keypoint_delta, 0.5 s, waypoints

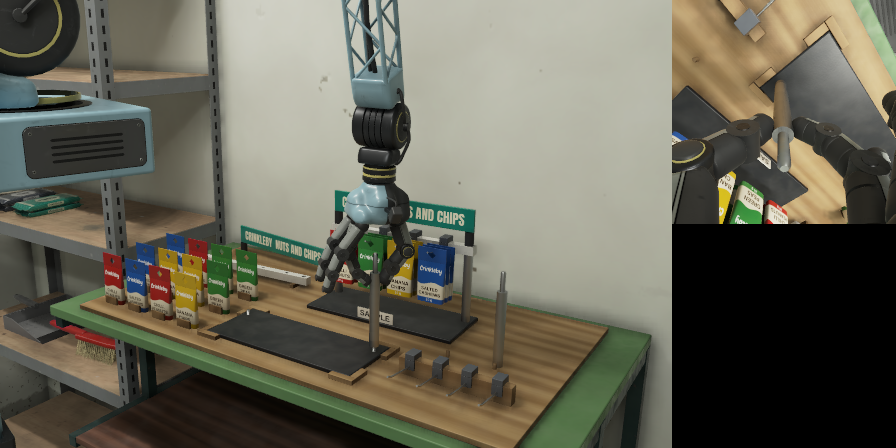R 71 437 1240, -3 100 0, -97 -3 -23, 13, tips 0 -20 175, 30 95 177, 0 16 177, -30 95 177. Camera 614, 0 26 96, 100 0 0

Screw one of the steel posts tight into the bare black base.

R500509499488501497512501503t500516493i500500500m500474487r500500500
